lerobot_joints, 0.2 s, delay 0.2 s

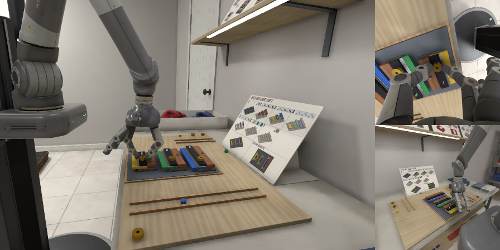R joints 42 19 29 135 -27 37 -173, 408 -91 73, -4 1 -100, -96 26 5, 20, tips 0 -23 176, 30 116 164, 0 20 178, -30 116 164. Torso joints 734. Base. Camera 449 -776 341, 16 96 -23, 99 -16 4
{"j1.pos": 41.7, "j2.pos": 19.4, "j3.pos": 29.1, "j4.pos": 134.6, "j5.pos": -26.9, "j6.pos": 37.3, "j7.pos": -173.3, "grip.pos": 13, "thumb_x.pos": 0.0, "thumb_y.pos": -23.2, "thumb_z.pos": 175.7, "index_x.pos": 30.3, "index_y.pos": 115.7, "index_z.pos": 164.0, "middle_x.pos": 0.0, "middle_y.pos": 19.8, "middle_z.pos": 178.0, "ring_x.pos": -30.3, "ring_y.pos": 115.8, "ring_z.pos": 163.9, "t1.pos": 733.6, "forward.pos": 0.0, "left.pos": 0.0, "turn_left.pos": 0.0}

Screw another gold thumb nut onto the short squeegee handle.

{"j1.pos": 38.9, "j2.pos": 18.7, "j3.pos": 25.4, "j4.pos": 134.9, "j5.pos": -22.5, "j6.pos": 36.3, "j7.pos": -156.9, "grip.pos": 3, "thumb_x.pos": 0.0, "thumb_y.pos": -19.9, "thumb_z.pos": 174.9, "index_x.pos": 30.3, "index_y.pos": 111.1, "index_z.pos": 167.3, "middle_x.pos": 0.0, "middle_y.pos": 16.5, "middle_z.pos": 177.1, "ring_x.pos": -30.3, "ring_y.pos": 111.3, "ring_z.pos": 167.2, "t1.pos": 733.6, "forward.pos": 0.0, "left.pos": 0.0, "turn_left.pos": 0.0}
